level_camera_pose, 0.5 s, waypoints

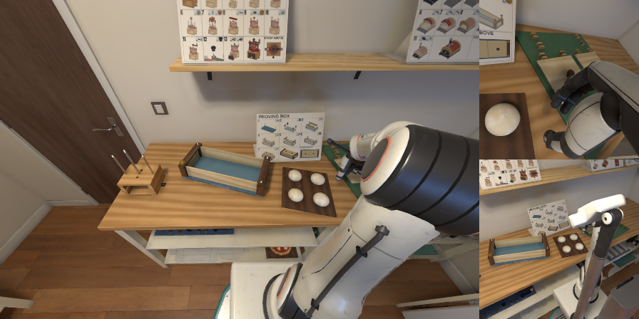R 506 600 519, -2 100 0, 77 2 64, 44, tips 21 34 176, 33 99 178, 9 99 178, -14 57 94, -30 56 84. Base. Head 0 44. Camera 1615, 0 69 72, 100 0 0
R627650380498600500577502564044t500500500i500500500m500500500r500500500l500500500 B500500500 E500500

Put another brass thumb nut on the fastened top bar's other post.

R671654376500600500595500531044
